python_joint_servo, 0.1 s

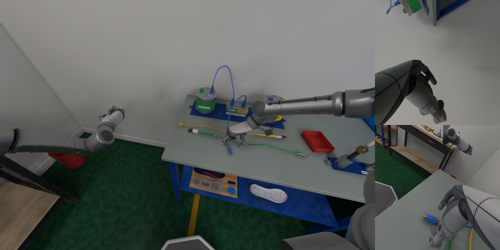R joints 70 73 -95 103 129 -37 -57, 537 -300 41, -16 4 -99, 25 97 0, 27, tips 15 21 122, 17 81 123, 7 47 80, -11 43 71. L joints 73 59 -117 93 -33 -63 61, 763 327 150, 78 61 -13, -62 79 -1, 27, tips 15 -21 122, 17 -81 123, 7 -47 80, -11 -44 71. Torso joints 763. Base. Camera 137 -11 644, 69 -9 -71, -13 -99 0
right.servo_j([1.227, 1.273, -1.665, 1.805, 2.256, -0.651, -0.999])
right.gripper.move(0.027)
right.move_thumb(0.015, 0.021, 0.122)
right.move_index(0.017, 0.081, 0.123)
right.move_middle(0.007, 0.047, 0.080)
right.move_ring(-0.011, 0.043, 0.071)
left.servo_j([1.271, 1.023, -2.041, 1.629, -0.570, -1.102, 1.059])
left.gripper.move(0.027)
left.move_thumb(0.015, -0.021, 0.122)
left.move_index(0.017, -0.081, 0.123)
left.move_middle(0.007, -0.047, 0.080)
left.move_ring(-0.011, -0.044, 0.071)
torso.move(0.763)
base.move(0.000, 0.000, 0.000)

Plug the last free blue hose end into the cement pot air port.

right.servo_j([1.220, 1.265, -1.658, 1.796, 2.256, -0.663, -1.020])
right.gripper.move(0.026)
right.move_thumb(0.015, 0.022, 0.122)
right.move_index(0.017, 0.080, 0.123)
right.move_ring(-0.011, 0.043, 0.072)
left.move_thumb(0.015, -0.022, 0.122)
left.move_middle(0.007, -0.047, 0.079)
